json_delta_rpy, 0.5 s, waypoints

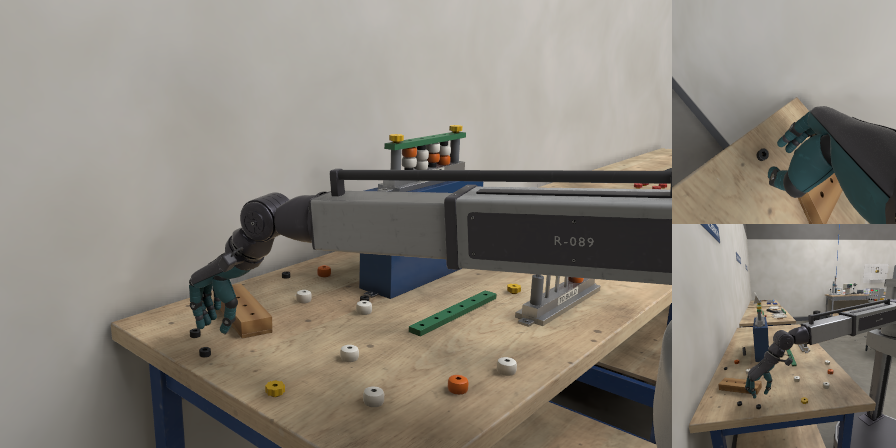R 826 -51 59, 0 0 -100, 100 -10 0, 32, tips 15 24 122, 21 71 123, 4 71 123, -12 72 120, -28 74 107. Base. Camera 209 807 526, 39 -88 -27, -91 -41 0

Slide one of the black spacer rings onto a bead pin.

{"arm": {"position": {"x": 12.1, "y": 12.0, "z": -10.0}, "rotation": {"roll": 0.1, "pitch": -0.3, "yaw": 0.0}, "thumb": {"thumb_x": -0.4, "thumb_y": -0.7, "thumb_z": 0.3}, "index": {"index_x": 0.0, "index_y": 0.7, "index_z": 0.0}, "middle": {"middle_x": 0.0, "middle_y": -0.1, "middle_z": 0.0}, "ring": {"ring_x": 0.0, "ring_y": -0.1, "ring_z": 0.0}}, "base": {"forward": -0.1, "left": -0.5, "turn_left": 0.0}}
